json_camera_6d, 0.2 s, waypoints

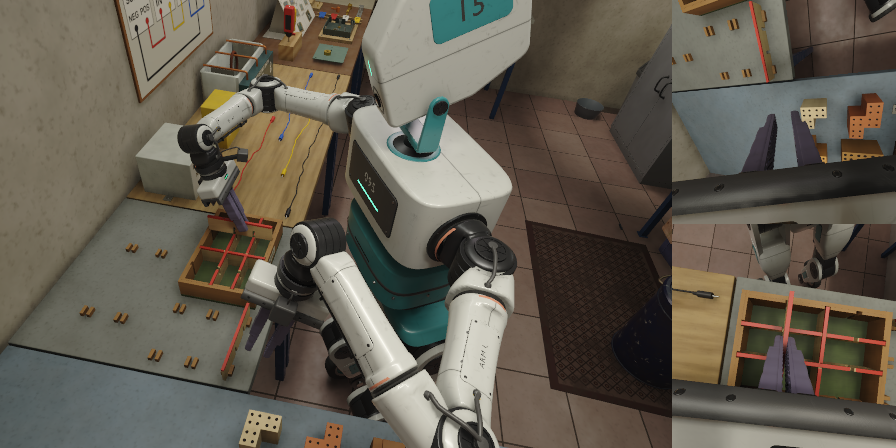R -239 3 1116, 27 73 63, -16 67 -72, 5. L -129 206 742, -40 70 58, 90 40 14, 22. Base. Camera 1733, 9 -72 -69
{"right": {"position": [-0.239, 0.003, 1.116], "rotation": [0.950, -0.090, -0.297, -0.162, 0.674, -0.721], "gripper": 0.005}, "left": {"position": [-0.129, 0.206, 0.742], "rotation": [0.134, -0.585, 0.800, 0.905, 0.402, 0.142], "gripper": 0.022}, "base": [0.000, 0.000, 0.000]}

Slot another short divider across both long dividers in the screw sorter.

{"right": {"position": [-0.239, 0.009, 1.122], "rotation": [0.950, -0.090, -0.298, -0.162, 0.674, -0.721], "gripper": 0.000}, "left": {"position": [-0.129, 0.206, 0.742], "rotation": [0.134, -0.585, 0.800, 0.905, 0.402, 0.142], "gripper": 0.022}, "base": [0.000, 0.000, 0.000]}
